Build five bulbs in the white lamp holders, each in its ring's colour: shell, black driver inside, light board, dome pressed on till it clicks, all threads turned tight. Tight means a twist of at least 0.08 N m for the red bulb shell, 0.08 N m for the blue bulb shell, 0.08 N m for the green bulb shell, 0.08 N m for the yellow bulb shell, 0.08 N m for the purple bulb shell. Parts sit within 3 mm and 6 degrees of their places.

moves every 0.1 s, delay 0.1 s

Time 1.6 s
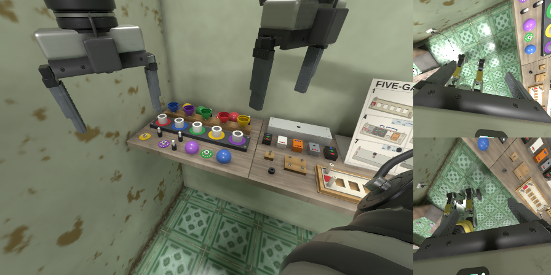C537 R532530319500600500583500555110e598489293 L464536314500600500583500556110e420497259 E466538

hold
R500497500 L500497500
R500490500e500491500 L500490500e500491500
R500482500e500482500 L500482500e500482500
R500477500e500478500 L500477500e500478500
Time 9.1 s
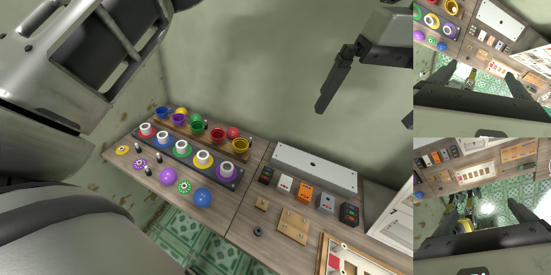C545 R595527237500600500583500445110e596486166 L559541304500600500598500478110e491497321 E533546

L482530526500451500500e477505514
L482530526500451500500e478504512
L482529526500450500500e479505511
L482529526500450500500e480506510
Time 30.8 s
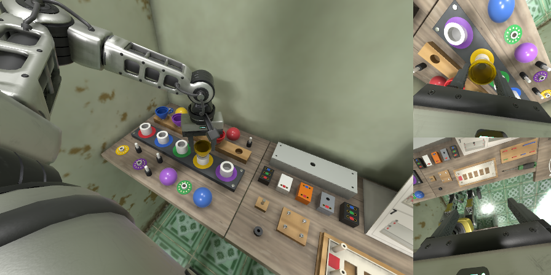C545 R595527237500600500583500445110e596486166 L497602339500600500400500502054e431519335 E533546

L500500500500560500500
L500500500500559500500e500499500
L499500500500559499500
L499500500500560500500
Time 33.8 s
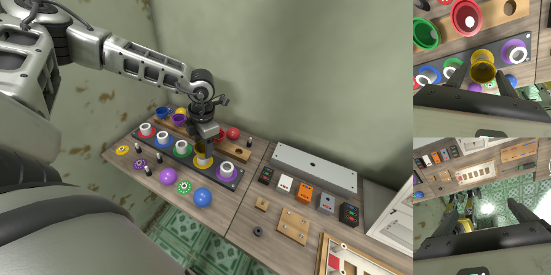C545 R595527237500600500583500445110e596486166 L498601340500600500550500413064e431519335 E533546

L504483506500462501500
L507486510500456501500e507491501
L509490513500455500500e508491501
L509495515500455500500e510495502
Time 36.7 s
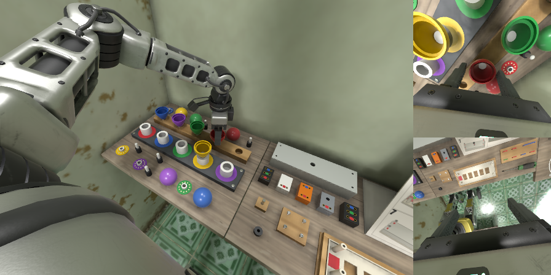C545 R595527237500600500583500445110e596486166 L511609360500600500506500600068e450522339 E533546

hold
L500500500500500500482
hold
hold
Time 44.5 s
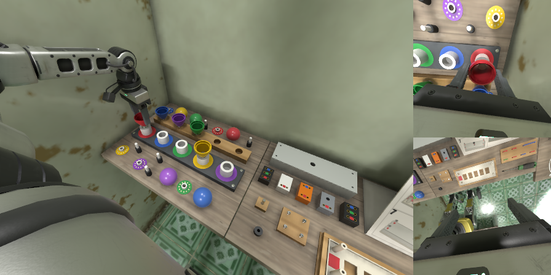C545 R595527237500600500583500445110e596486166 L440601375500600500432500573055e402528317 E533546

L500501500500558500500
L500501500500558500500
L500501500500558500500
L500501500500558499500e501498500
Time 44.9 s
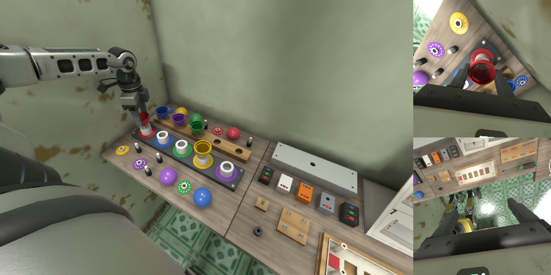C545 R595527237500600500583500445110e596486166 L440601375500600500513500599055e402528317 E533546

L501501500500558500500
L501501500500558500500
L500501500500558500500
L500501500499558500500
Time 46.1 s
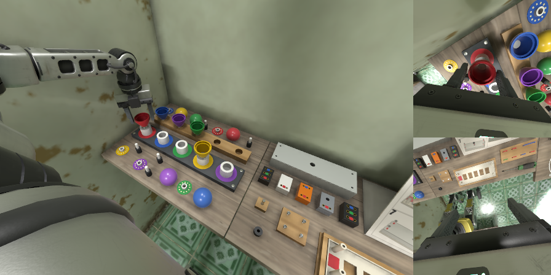C545 R595527237500600500583500445110e596486166 L440601375500600500592500539063e402528317 E533546

L500500500500442500500
L499500500500442500500
L500500500500442500500
Re499500500 L500500500500442500500e500497500
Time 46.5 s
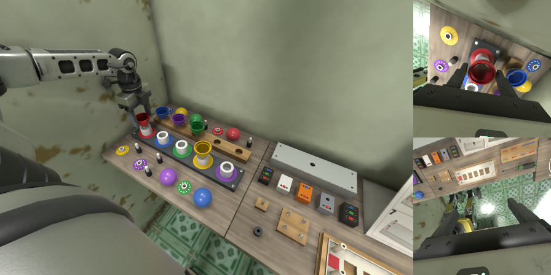C545 R595527237500600500583500445110e596486166 L440602375500600500529500596063e402528317 E533546

L500500500500442500500
L500499500500442500500
L500501499500442501500
L500501500500442501500
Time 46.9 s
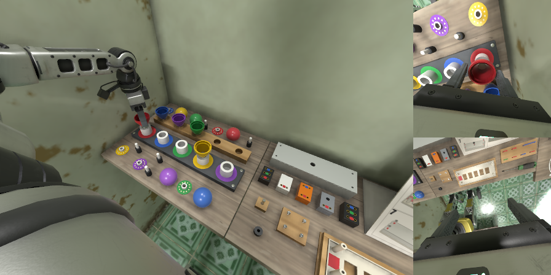C545 R595527237500600500583500445110e595486166 L440601375500600500446500584063e402528317 E533546

L500500500500442500500
L500500500500450500488
L500500500500490500500
L500500500500534500500
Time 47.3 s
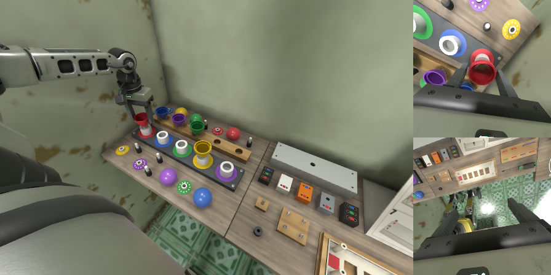C545 R595527237500600500583500445110e595486166 L440601375500600500401500517061e402528317 E533546

L500500500500554500500e501497500
L500500500500558500500
L500500500500558500500
L500500500500558499500
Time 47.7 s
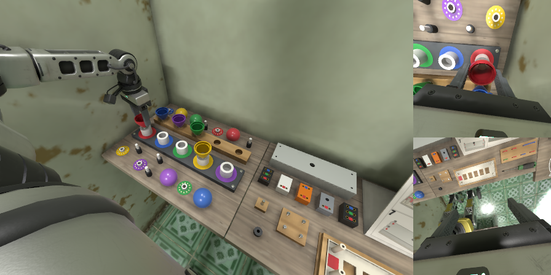C545 R595528237500600500583500445110e595486166 L440602375500600500432500573055e402528317 E533546

L500500500500558499500
L500500500500558500500
L500500500500558500500
L500500500500558500500
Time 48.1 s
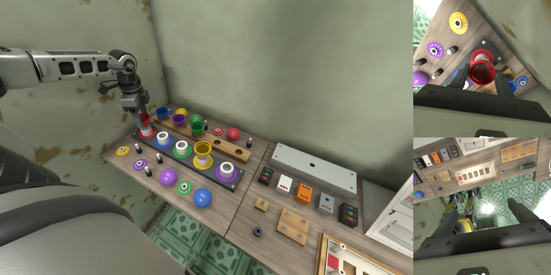C545 R595528237500600500583500445110e596486166 L440602375500600500513500599055e402529317 E533546

L500500500500558500500
Re499500500 L500500500500558500500e501497501
L500500500500558500500
L500500500500558500500
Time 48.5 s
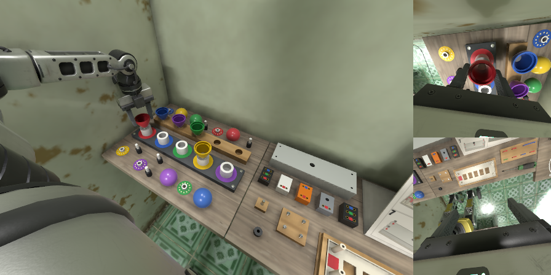C545 R595528237500600500583500445110e595486166 L440602375500600500584500554055e402529317 E533546

L500500500500558500500
L500500500500554500500
L500500500500534500500
hold
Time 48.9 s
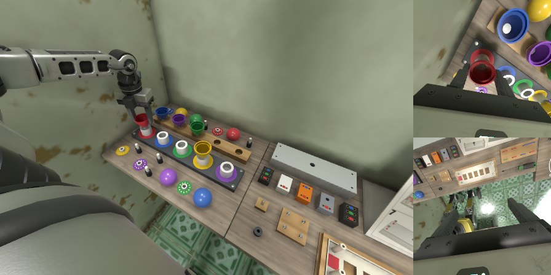C545 R595528237500600500583500445110e595486166 L440602375500600500596500472055e402529317 E533546

L500500500500502500500
hold
hold
L500500500500475500510
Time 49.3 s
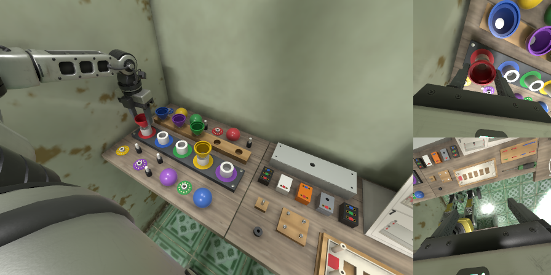C545 R595528237500600500583500445110e595486166 L440602375500600500593500462055e402529317 E533546

L500500500500451500508
L500500500500443500500
L500500500500442500500
L500500500500442500500
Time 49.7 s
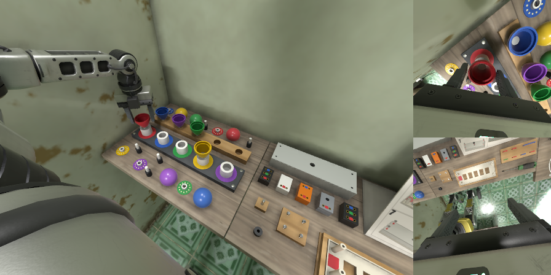C545 R595528237500600500583500445110e595486166 L440602375500600500596500529063e402529317 E533546

L500500500500442500500
L500500500500442500500
L500500500500442500500
L500500500500442500500e500497500
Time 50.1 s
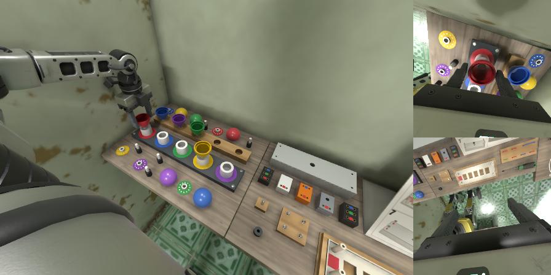C545 R595528237500600500583500445110e595486166 L440602375500600500539500592063e402529317 E533546

L500500500500442500500
L500500500500442500500
L500500500500442500500
L500500500500442500500
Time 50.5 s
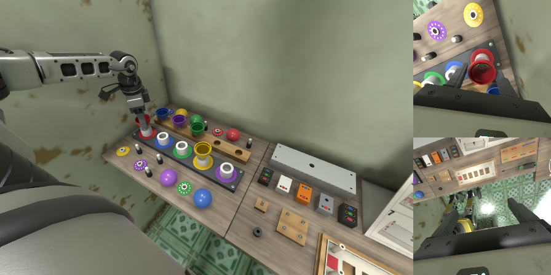C545 R595529237500600500583500445110e596486166 L440603375500600500455500589063e402530317 E533546

L500500500500442500500
L500500500500442500500
L500500500500450501488
L500500499500491501500
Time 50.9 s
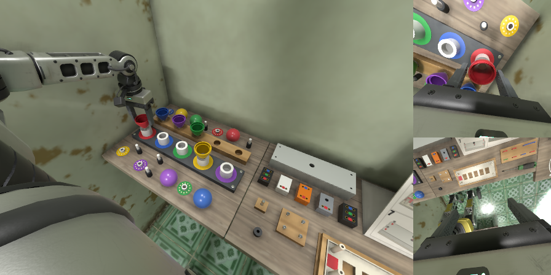C545 R595529237500600500583500445110e596486166 L440603375500600500403500524062e402530317 E533546

L500500500500534500500
Re499500500 L500500500500554500500e500497500
L500500500500558500500
L500500500500558500500
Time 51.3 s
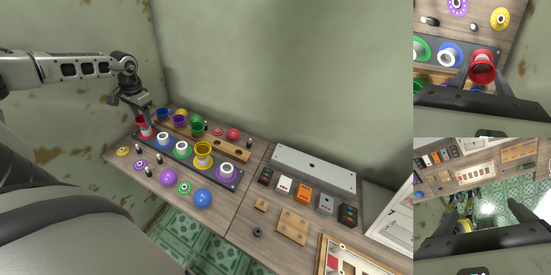C545 R595528237500600500583500445110e595486166 L440603375500600500425500566055e402530317 E533546

L500500500500558499500
L500500500500558499500
L500500500500558500500
L500500500500558500500
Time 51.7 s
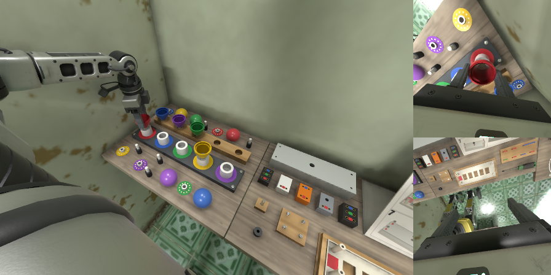C545 R595528237500600500583500445110e595486166 L440603375500600500502500600055e402530317 E533546

L500500500500558500500
L500500500500558500500
Re500501500 L500500500500558500500e501497501
L500500500500558500500
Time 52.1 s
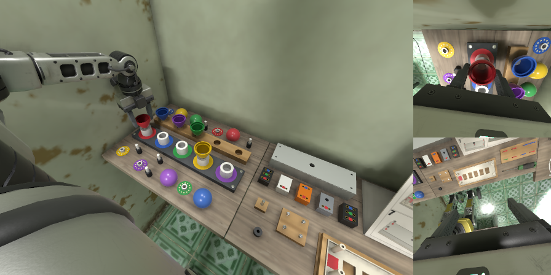C545 R595528237500600500583500445110e595486166 L440603375500600500578500563055e402530317 E533546

L500500500500558500500
L500500500500558500500
L500500500500550500510
L500500500500510500508
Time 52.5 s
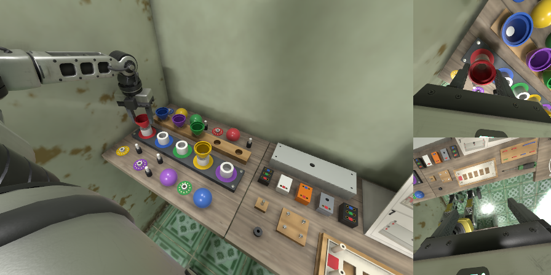C545 R595528237500600500583500445110e595486166 L440603375500600500598500482055e402529317 E533546

L500500500500466500500
L500500500500446500500
L500500500500442500500
L500500500500442500500
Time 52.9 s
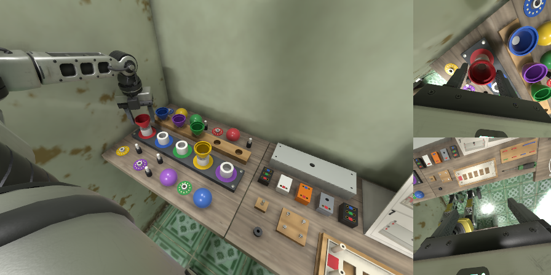C545 R595528237500600500583500445110e595486166 L440603375500600500596500529063e402530317 E533546

Re500501500 L500500500500442500500e501497501
L500500500500442500500
L500499501500442500500
L500501500500442500500
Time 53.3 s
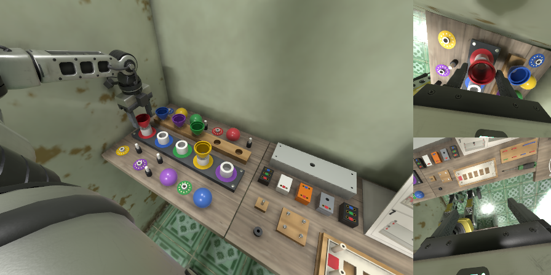C545 R595528237500600500583500445110e595486166 L440603375500600500540500592063e402529317 E533546

L500500500500442500500
L500500500500442500500
L500500500500442500500
L500500500500442500500
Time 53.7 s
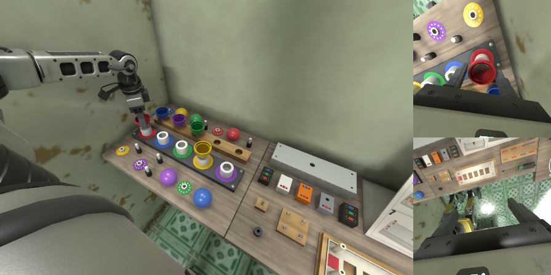C545 R595528237500600500583500445110e595486166 L440603375500600500455500589063e402529317 E533546

L500500500500442500500
Re500500501 L500500500500442500500e500497500
L500500500500450500488
L501499500500490500500
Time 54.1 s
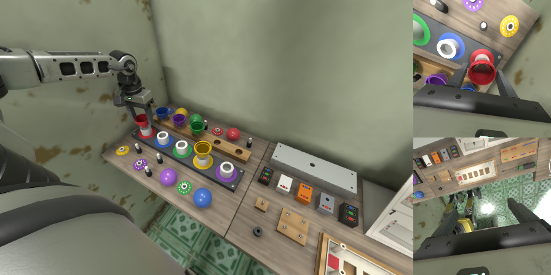C545 R595528237500600500583500445110e595486166 L440603375500600500403500524062e402529317 E533546

L500500499500534500500
L500501499500555500500
L500501499500558500500
L500501500500558500500
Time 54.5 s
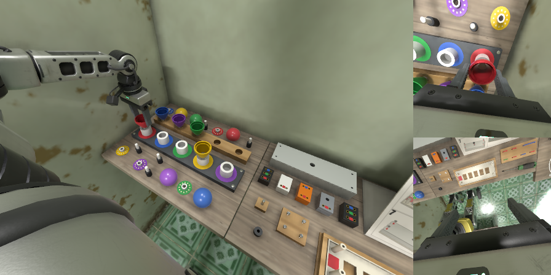C545 R595528237500600500583500445110e595486166 L440603375500600500425500566055e402529317 E533546

L500501500500558500500
L500501500500558500500
L499501500500558500500e499498500
L499501500500558500500
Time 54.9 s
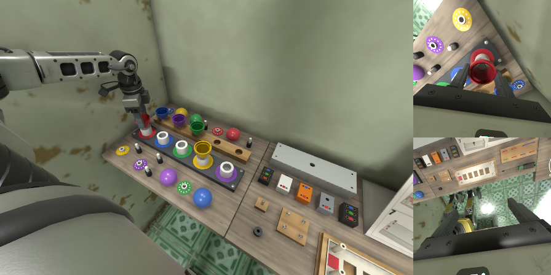C545 R595528237500600500583500445110e595486166 L441603375500600500502500600055e402530317 E533546

L500501500500558500500
L500501500500558500500
L500501501500558500500
L500500501500558500500
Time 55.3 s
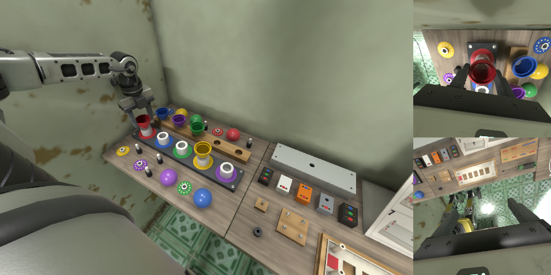C545 R595528237500600500583500445110e596486166 L440604375500600500578500563055e402530317 E533546

L500500501500558499500
Re499500500 L500500501500558499500e500497500
L500500501500554500500
L500500501500534500500
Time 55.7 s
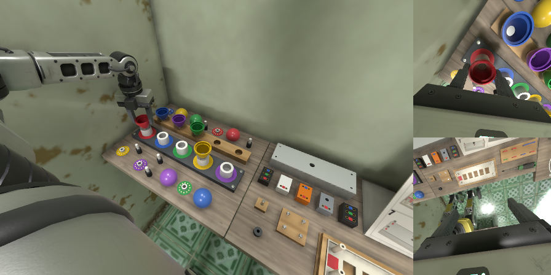C545 R595528237500600500583500445110e595486166 L440604375500600500598500481055e402529317 E533546

hold
hold
hold
L501500501500475499510
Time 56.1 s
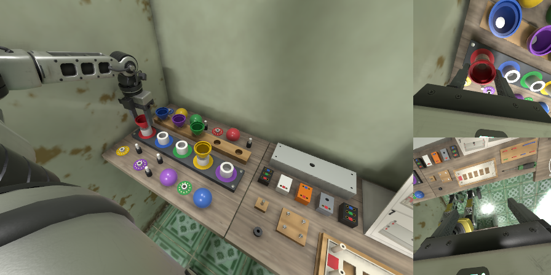C545 R595528237500600500583500445110e595486166 L440604375499600500593500462055e402529317 E533546

L501500501500450500508
L500500501500440500500
L500500500500440500500
L500500499500441500500
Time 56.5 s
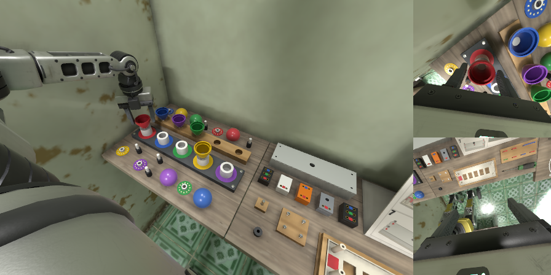C545 R595528237500600500583500445110e595486166 L440604375500600500595500531065e402529317 E533546

L500500500500441500500
L500500500500440500500
Re500501500 L500500500500440500500e500497500
L500500500501441500500
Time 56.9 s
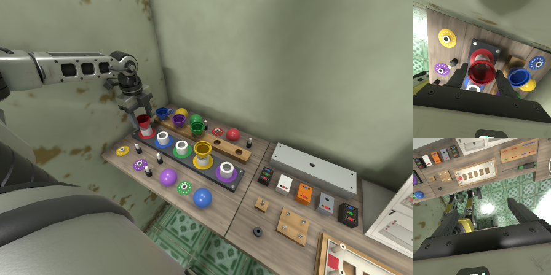C545 R595528237500600500583500445110e595486166 L440604375500600499536501593063e402530317 E533546

L500500500501441500500
L499501499500441500500
L500500500500441500500
L501500500500440500500
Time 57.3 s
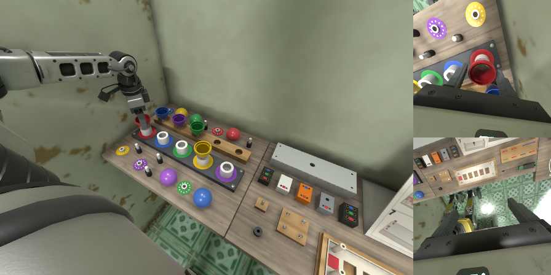C545 R595528237500600500583500445110e595486166 L440603375500600500450500587063e402529317 E533546

L500500500500448500488
L500500500500490500500
L500500500500535500500
Re500500501 L500500500500556500500e501497501
